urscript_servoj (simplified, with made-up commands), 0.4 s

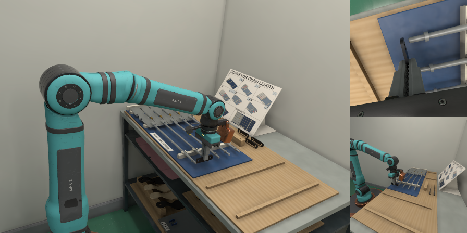R joints -24 -3 112 0 71 2, 563 225 76, 0 0 -100, -38 92 0, 3. Camera 266 -774 705, 14 90 -40, 99 -13 7
servoj([-0.4200, -0.0500, 1.9511, 0.0024, 1.2399, 0.0289])
rq_move(247)

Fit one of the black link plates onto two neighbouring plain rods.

servoj([-0.4193, -0.0465, 1.9814, 0.0006, 1.2043, 0.0200])
rq_move(255)
